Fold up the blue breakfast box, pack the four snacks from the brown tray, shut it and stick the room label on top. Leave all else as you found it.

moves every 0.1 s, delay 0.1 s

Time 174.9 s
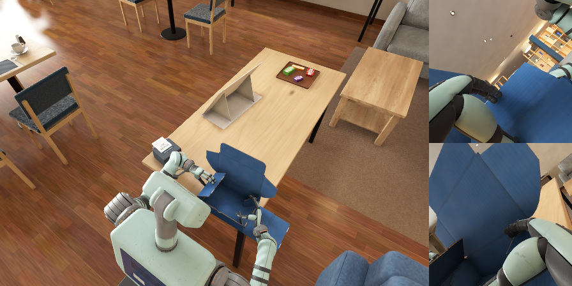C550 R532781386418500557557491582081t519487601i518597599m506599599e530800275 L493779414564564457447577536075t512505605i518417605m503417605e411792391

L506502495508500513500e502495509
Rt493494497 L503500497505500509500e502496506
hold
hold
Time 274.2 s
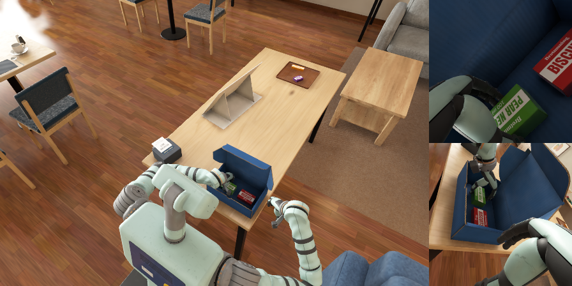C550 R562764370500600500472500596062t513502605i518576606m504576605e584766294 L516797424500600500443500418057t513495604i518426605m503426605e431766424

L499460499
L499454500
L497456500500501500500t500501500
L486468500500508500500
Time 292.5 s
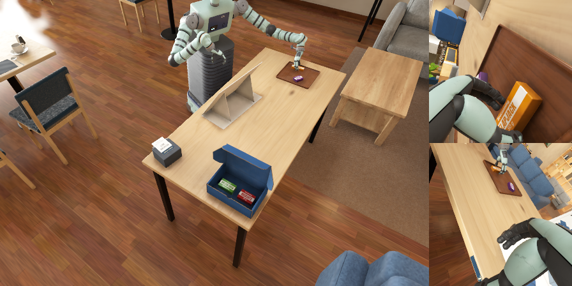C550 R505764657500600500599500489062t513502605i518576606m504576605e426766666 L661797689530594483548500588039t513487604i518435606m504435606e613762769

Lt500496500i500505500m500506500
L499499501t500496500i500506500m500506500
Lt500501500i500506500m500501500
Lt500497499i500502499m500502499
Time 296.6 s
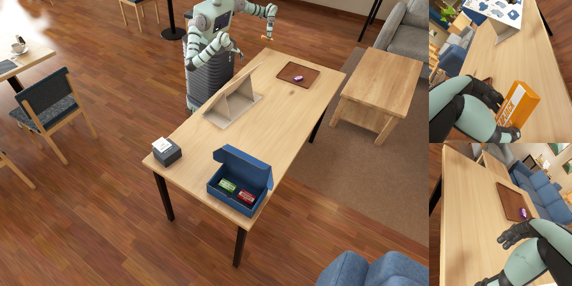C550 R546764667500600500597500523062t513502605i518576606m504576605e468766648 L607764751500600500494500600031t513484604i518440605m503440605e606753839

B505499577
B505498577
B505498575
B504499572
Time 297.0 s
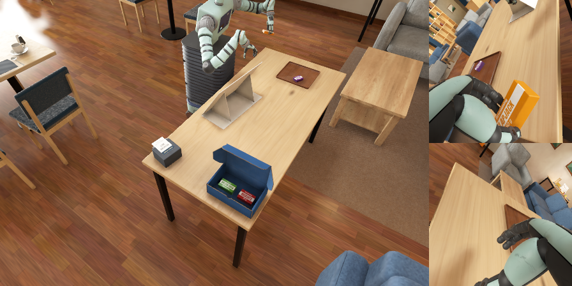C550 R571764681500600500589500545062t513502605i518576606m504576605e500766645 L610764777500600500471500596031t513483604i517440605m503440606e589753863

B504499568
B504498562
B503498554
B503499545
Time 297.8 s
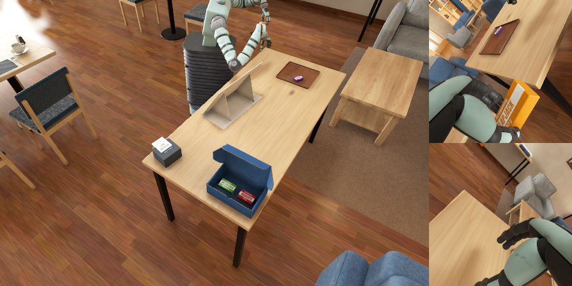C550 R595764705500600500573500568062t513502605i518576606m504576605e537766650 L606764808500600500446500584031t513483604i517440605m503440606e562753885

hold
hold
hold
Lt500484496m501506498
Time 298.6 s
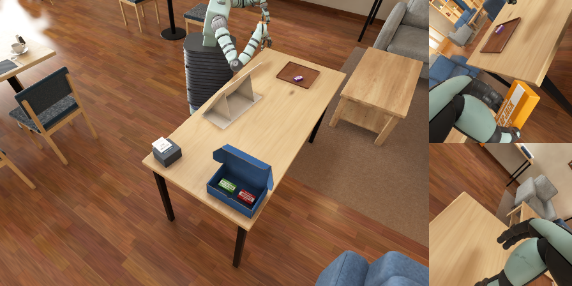C550 R596764704500600500573500568062t513502605i518576606m504576605e537766651 L606764808500600500445500584031t513483604i517440605m504440605e562753885

R535506465497505498500e508507509
R536507464497505498500e512507512
R536506464497505497500e513504511
R535506464496505497500e515502511
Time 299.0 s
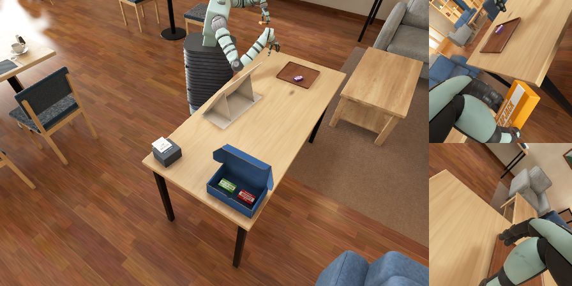C550 R614768686503600496578500562078t513494605i518584606m504585605e541768654 L606764808500600500445500584031t513483604i517440605m504440605e562753885

R535506464496506497500e517500512
R535506465497506497500e519498512
R535506465497505497500e521495512
R536506465496505497500e522491512
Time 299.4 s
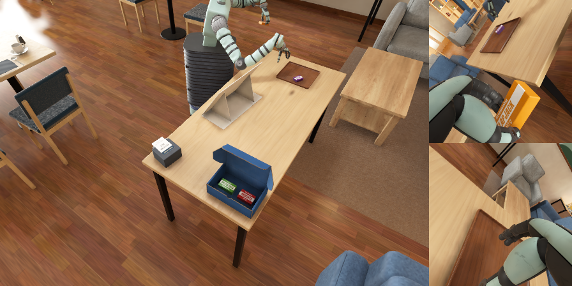C550 R628771671504600493583500556078t513494605i518584606m504585605e549767659 L606764808500600500445500584031t513483604i517440605m504440605e562753885

R536505464496506497500e523487511
R535505464496506497500
R535506465496505497500
R533505467496505497500
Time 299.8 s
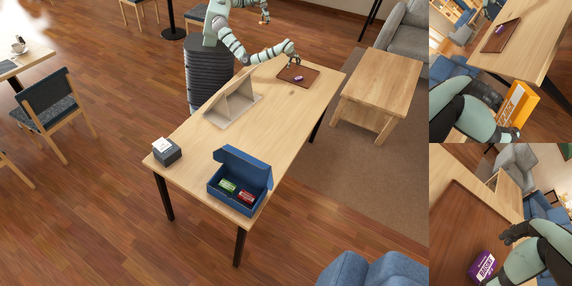C550 R646775653506599488587501549078t513494605i518584606m504585605e560759663 L606764808500600500445500584031t513483604i517440605m504440605e562753885

R519502480
R505498494
R499497499
hold
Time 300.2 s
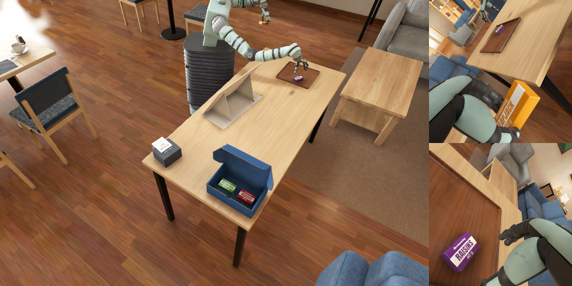C550 R651776648507599485588500547078t513494605i518584606m504585605e563754664 L606764808500600500445500584031t513483604i517440605m504440605e562753885

R499499500499500499500
hold
R501505505
R504516513
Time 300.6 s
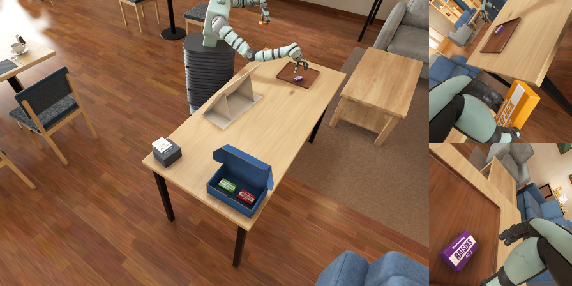C550 R652776648508598484588500547078t513494605i518584606m504585605e563755664 L606764808500600500445500584031t513483604i517440605m504440605e562753885

R506523516
R505525515
R503525510
R500525504
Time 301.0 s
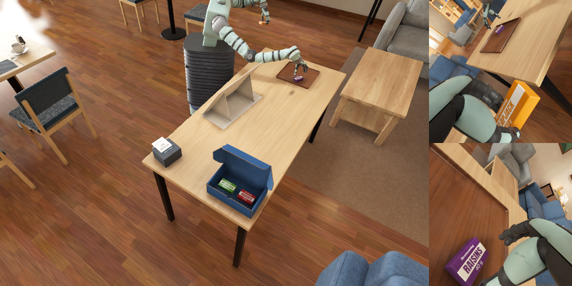C550 R655787654508598484588500547078t513494605i518584606m504585605e563760668 L606764808500600500445500584031t513483604i517440605m504440605e562753885

R499522501t499504500i500495500m500495500
R499516500
R498509500t500504500
Rt500503500i500497500m500495500
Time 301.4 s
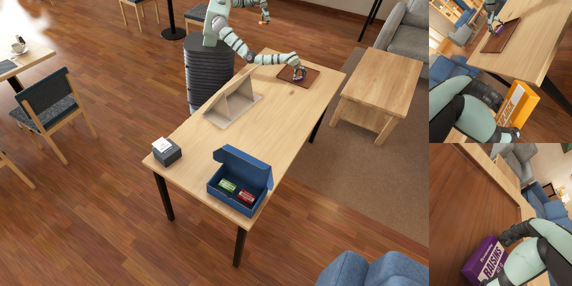C550 R655797655508598484588500547070t513498605i518579606m504581605e563762669 L606764808500600500445500584031t513483604i517440605m504440605e562753885

R499499501t500504500i500496500m500495500
Rm500495500
R498499500t500503500i500496500m500495500
Rt500503500i500496500m500495500
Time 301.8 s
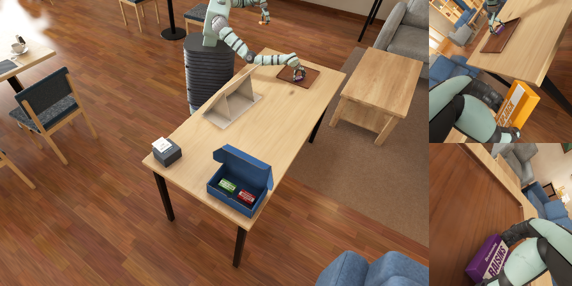C550 R655797655508598484588500547061t513501605i518576606m504575605e562762669 L606764808500600500445500584031t513483604i517440605m504440605e562753885

Rt500501500i500496500m499500500
Rt500502500i500499500m500499500
Rt500509500i500496500m500498499
Rt500516500i500492500m500495499
Rt500517500i500491500m500494499
R499491500t501517499i499489499m500492499
R499477500
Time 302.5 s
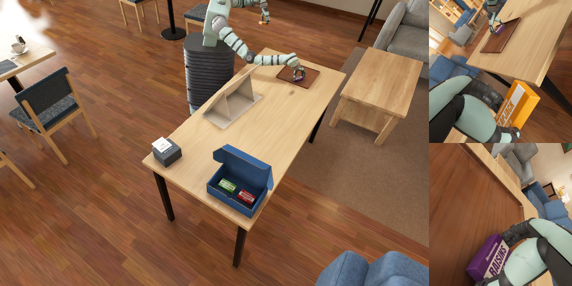C550 R655796655508598484588500547057t513504605i518573605m503574605e562762669 L606764808500600500445500584031t513483604i517440605m504440605e562753885

R493469505
R482469514501499500500i500490500m500493500
R474471520502497501500
R469472524502496502500
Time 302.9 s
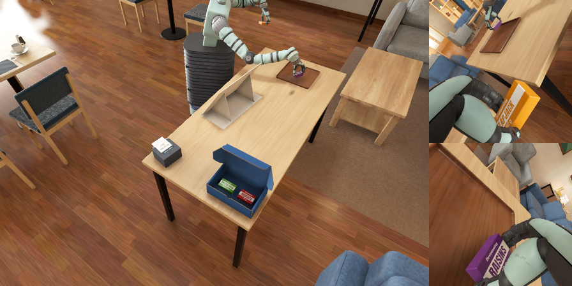C550 R650785659509599485588500548057t513503605i517573605m503573605e558764666 L606764808500600500445500584031t513483604i517440605m504440605e562753885

R467475526502496502500
R465480527503496502500
R464484528504496503500e485510495
R463487529504495503500e485509495
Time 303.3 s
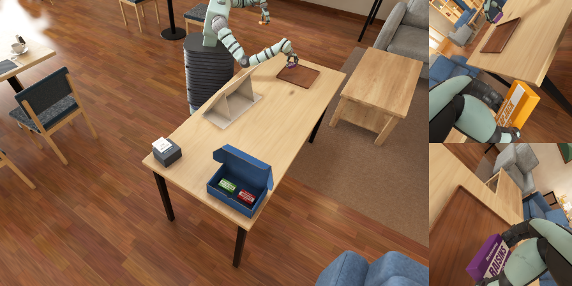C550 R635775671508599488585500553057t513503605i518573605m503573606e551769663 L606764808500600500445500584031t513483604i517440605m504440605e562753885

R462489530503495503500e484506492
R462490531503495503500e484503490
R462490530504495503500t499517500e486501489
R462490530504495503500e487498489
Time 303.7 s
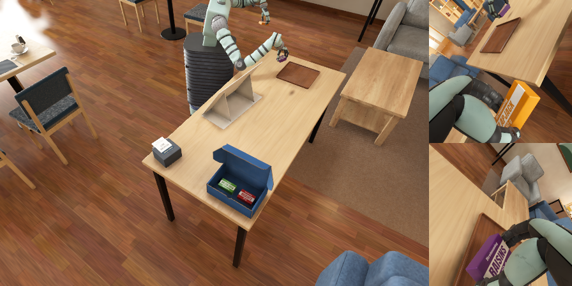C550 R619771684506600492581500559057t513503605i518573605m503573606e543771658 L606764808500600500445500584031t513483604i517440605m504440605e562753885

R462490530503495503500e488496489
R462489530504494503500e490494490
R462489530504494503500e492494490
R463489530503495503500e495492491
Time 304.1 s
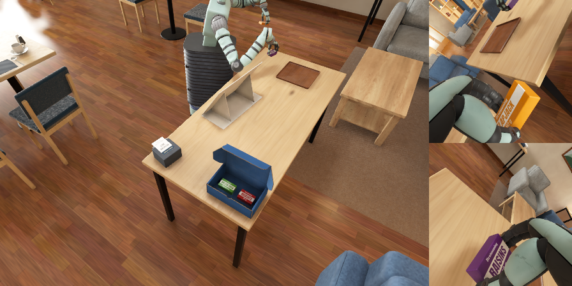C550 R603767698503600497576500565057t512503605i518573605m503573606e537769653 L606764808500600500445500584031t513483604i517440605m504440605e562753885

R471492523503496503500e497494493
R486496511 Lt502484496m500506498
R496498503
hold
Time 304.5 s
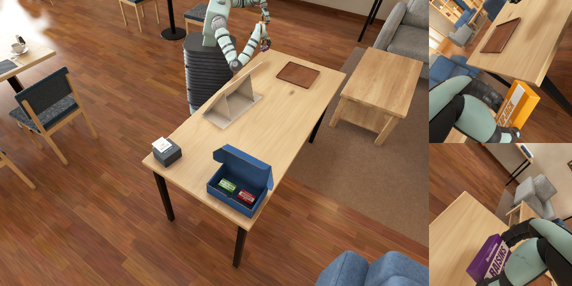C550 R593764706501600499573500568057t512503605i518573605m503573606e537768651 L606764808500600500445500584031t513483604i517440605m504440605e562753885

Rt502517499
B499499500
B495495499
B489489497
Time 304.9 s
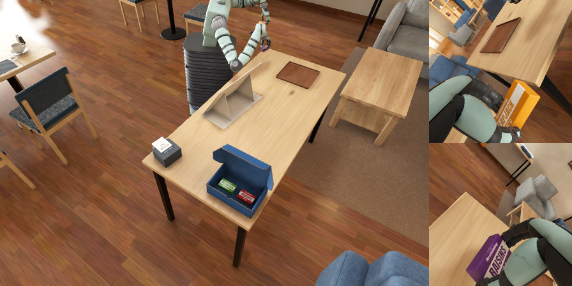C550 R593764705500600500573500568057t513503605i518573605m503573606e535767651 L606764808500600500446500584031t514483604i517440605m504440605e561753884

B484482494
B479477493
B474472492
B469467490
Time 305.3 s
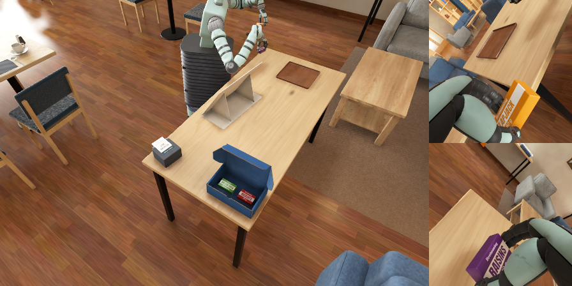C550 R583764696500600500575500567057t513503605i518573605m503573606e522767641 L597764798500600500447500585031t514483604i517440605m504440605e553753874

B465463488
B461459487
B459456486
B456453486
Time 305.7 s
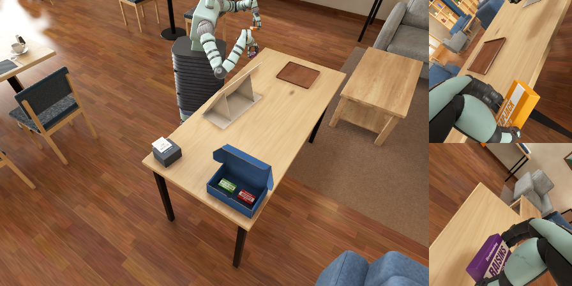C550 R559764675500600500577500563057t513503605i518573605m503573606e498767624 L577764777500600500451500587031t514483604i517440605m504440605e538753856

R499499499 Lt500484497 B454451485
Rt500517500m501493499 B453450484
B453450484
B453450485
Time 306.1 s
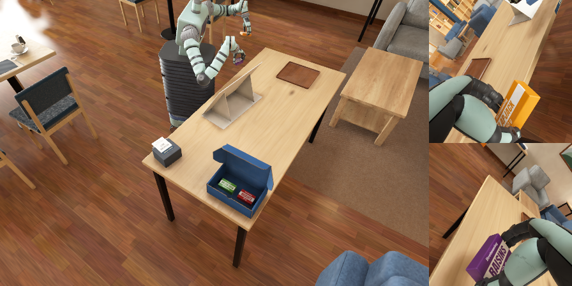C550 R534764655500600500580500560057t513503605i518573605m504573606e468767605 L557764756500600500454500589031t513484604i517440605m504440605e518753834

B454451485
B455453485
B457455486
B460458487
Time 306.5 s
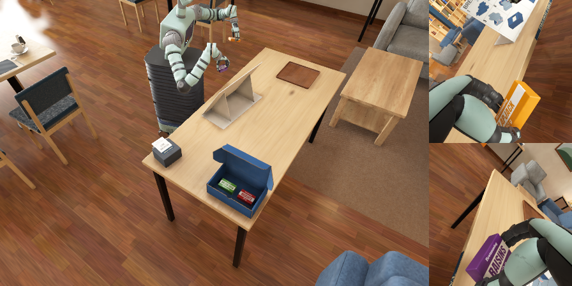C550 R502764632500600500583500556057t513503605i518573605m504573606e438768588 L531764732500600500459500591031t513484604i517440605m504440605e499753814

B464461488
B468466490
B472470491
B477475492
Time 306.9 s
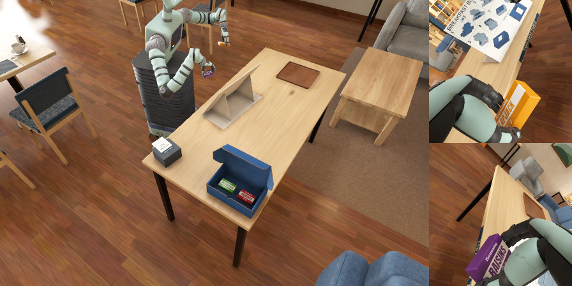C550 R483764620500600500585500553057t513503605i518573605m504573606e415768576 L514764718500600500462500592031t513484604i517440605m504440605e484753800

B482481494
B487487496
B493492498
hold
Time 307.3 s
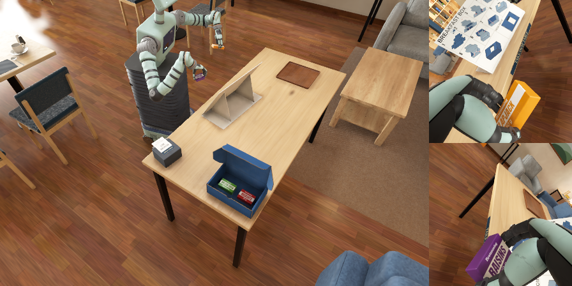C550 R472764613501600500585500552057t513503605i518573605m504573606e406768572 L505764711500600500463500593031t513484604i517440605m504440605e477753795

B499497500
B498494501
B497490502
B496486502
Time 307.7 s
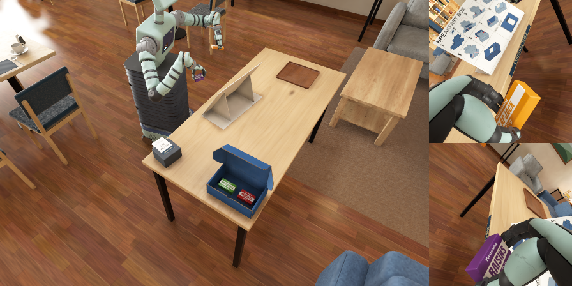C550 R472764612500600500585500552057t513503605i518573605m504573606e404767569 L505764710500600500463500593031t513484604i517440605m504440605e475753793

B495481503
B493477503
B492474504
B491471505
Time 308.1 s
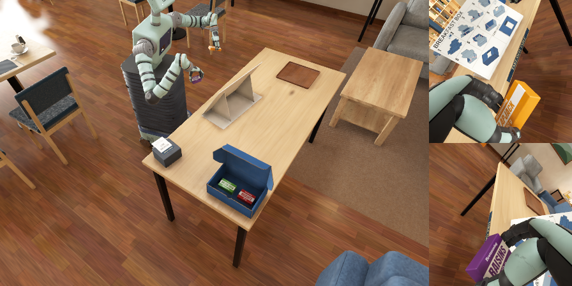C550 R467764605500600500585500553057t513503605i518573605m504573606e400768561 L499764703500600500462500593031t513484604i517440605m504440605e469753785

B490467505
B489463505
B488460506
B487457506
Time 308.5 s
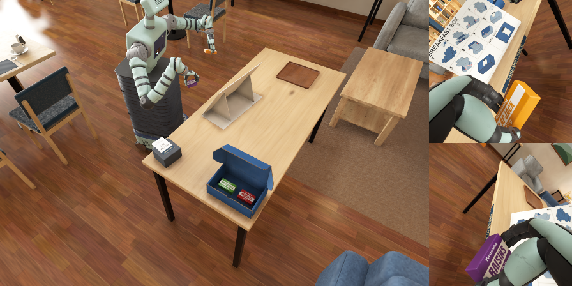C550 R458764591500600500584500554057t513503605i518573605m504573606e392767547 L488764690500600500461500592031t513484604i517440605m504440605e457753773

B487454506
B486451507
B484448508
B483445508
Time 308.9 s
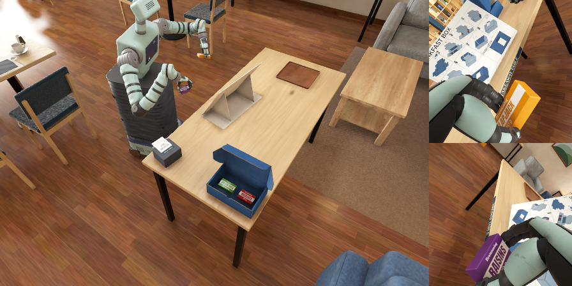C550 R449764576500600500583500556057t513503605i518573605m504573605e383767529 L477764676500600500459500591031t513484604i517440605m504440605e443753756

B483442509
B483441509
B482439509
B481437509
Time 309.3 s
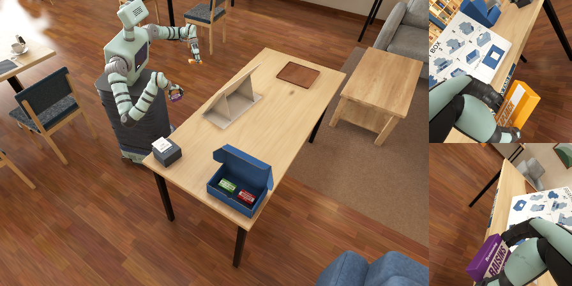C550 R436764556500600500581500558057t513503605i518573605m504573605e372768506 L462764656500600500456500590031t513484604i517440605m504440605e425753734

B481435509
B481433510
B480432510
B480432510
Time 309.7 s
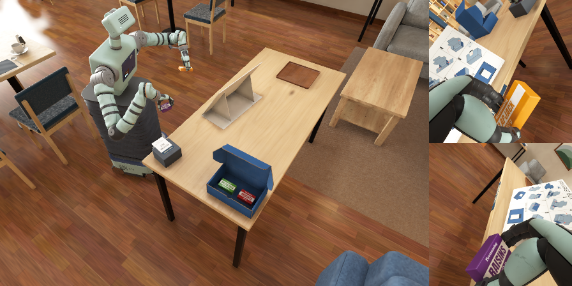C550 R423764532500600500580500561057t513503605i518573605m504573605e360767480 L446764633500600500454500589031t513484604i517440605m504440605e407753710

B479430510
Lt500483496m500505499 B479430510
B479429511
B480429511
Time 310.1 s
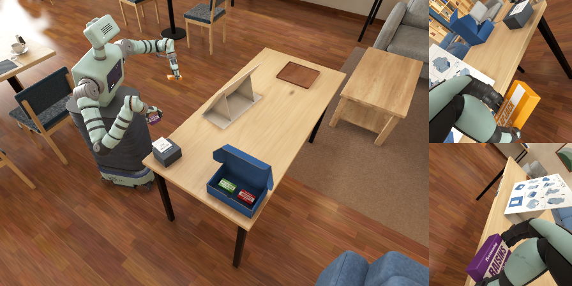C550 R410764506500600500578500563057t513503605i518573605m504573605e348767452 L429764608500600500451500587031t513484604i517440605m504440606e388753684

B480430510
B479430510
B479430510
B480431510
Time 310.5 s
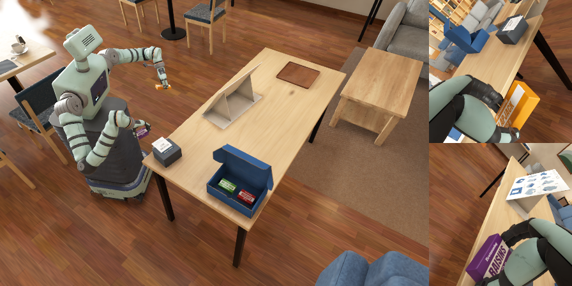C550 R398764480500600500575500566057t513503605i518573605m504573606e338768424 L414764582500600500448500586031t512483604i517440605m504440606e369753656

B480432510
B480433510
B481434510
B481436510
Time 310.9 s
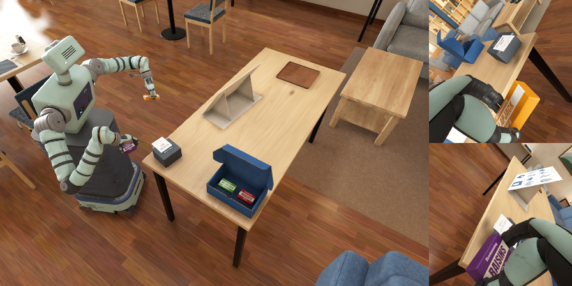C550 R386764454500600500573500568057t513503605i518573605m504573606e328768397 L399764557500600500446500584031t512483604i517440605m504440606e353753630

B481438509
Lt502484496 B482440509
B483441509
B484444508
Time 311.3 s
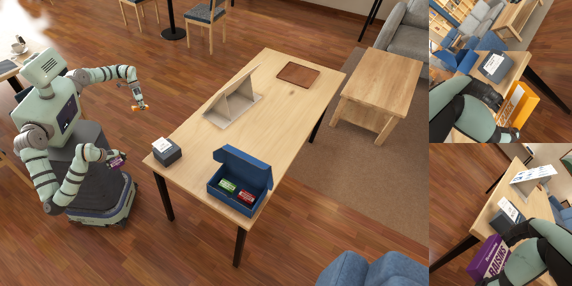C550 R376764428500600500571500570057t513503605i518573605m504573606e321768372 L385764531500600500443500582031t512483604i517440605m504440606e339753606

B484447508
B485450507
B486453507
B487455507
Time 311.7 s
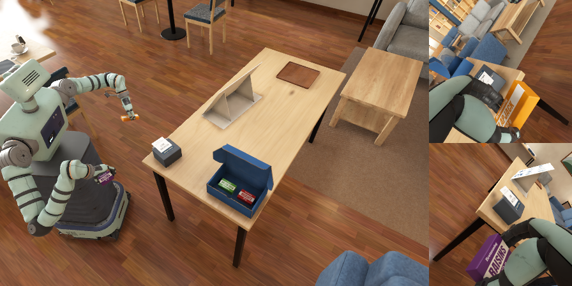C550 R369764408500600500569500572057t513503605i518573605m504573606e315768351 L376764511500600500441500581031t513483604i517440605m504440606e327753585

B488458506
B488461505
B489465505
B491469505
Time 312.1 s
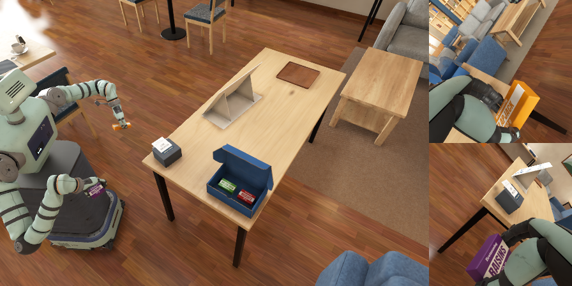C550 R363764392500600500568500573057t513503605i518573605m504573605e311768334 L368764495500600500440500580031t513483604i517440605m504440606e319753569

B492473504
B493476503
B494479503
B495484503
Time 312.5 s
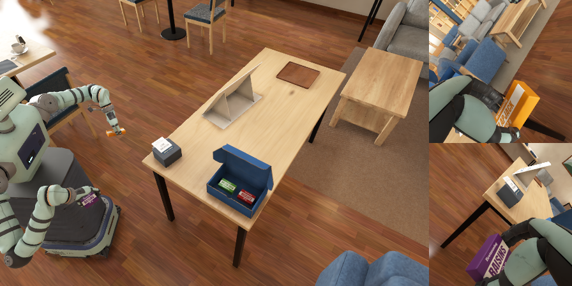C550 R360764383500600500567500574057t513503605i518573605m504573606e308768324 L364764486500600500439500579031t513483604i517440605m504440606e314753559

B496488502
B497491501
hold
hold
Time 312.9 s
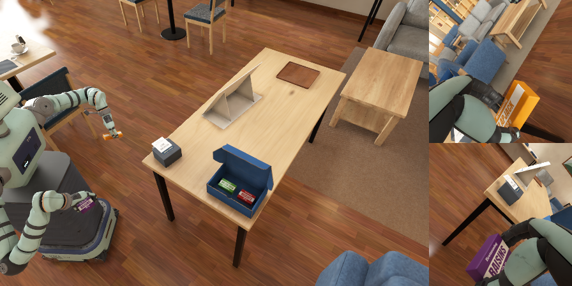C550 R359764379500600500567500574057t513503605i518573605m504573606e307768320 L363764482500600500438500579031t513483604i517440605m504440606e312753555

hold
hold
hold
hold
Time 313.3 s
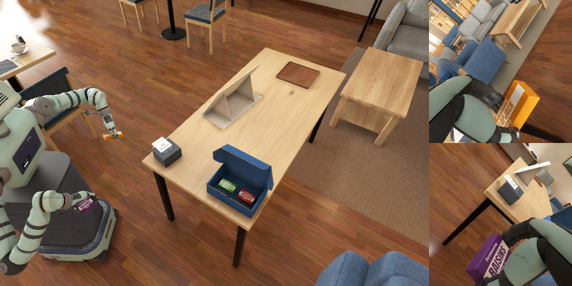C550 R359764380500600500567500574057t513503605i518573605m504573605e307767321 L363764483500600500438500579031t513483604i517440605m504440606e312753555

B500499501
B502497502
B505493505
B507488508
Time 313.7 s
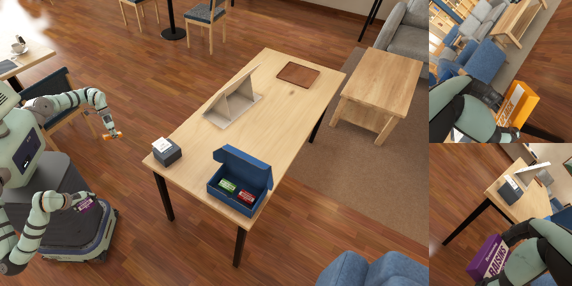C550 R360764379501600500566500575057t513503605i518573605m504573605e309768319 L363764483500600500438500578031t513483604i517440605m504440606e312753554

B509484511
B512480513
B515477516
Rt501517499m499493499 B517473519
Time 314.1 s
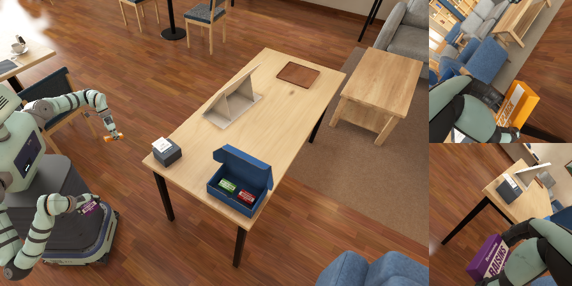C550 R368764375500600500563500577057t513503605i518573605m504573606e319768313 L366764478500600500435500576031t513483604i517440605m504440606e312753547

B519469521
B521466523
B523463526
Lt503484496i500511497m499506498 B525459528
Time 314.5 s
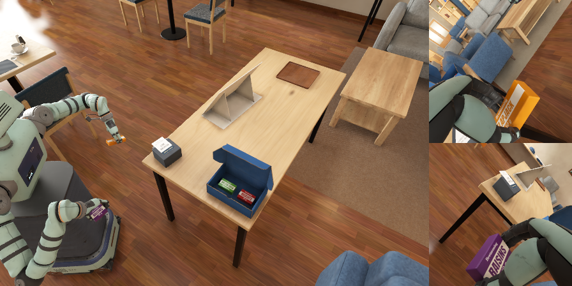C550 R379764369500600500559500581057t513503605i518573605m503573605e336768303 L371764472500600500430500571031t513483604i517440605m504440606e313753536

B528456530
B530454532
B531451534
B532449535
